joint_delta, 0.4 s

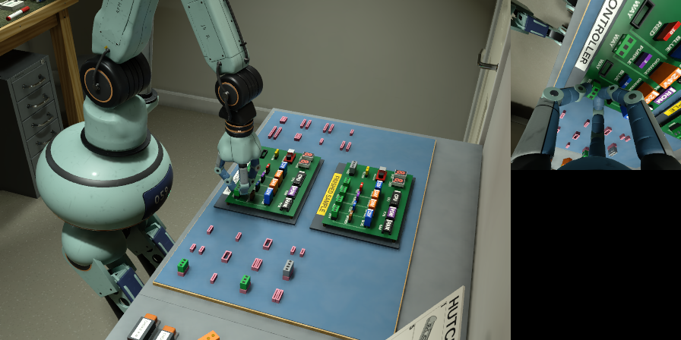R joints 9 8 138 5 26 -15, 290 -45 914, -1 2 -100, 100 2 -1, 7, tips 0 -15 145, 5 8 143, -5 8 143. Torso joints 269. Base. Camera 687 -1028 1684, -28 78 -56, 94 35 1

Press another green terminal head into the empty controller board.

R500496500499504501509t500495500i504502500m496502500 B500500500
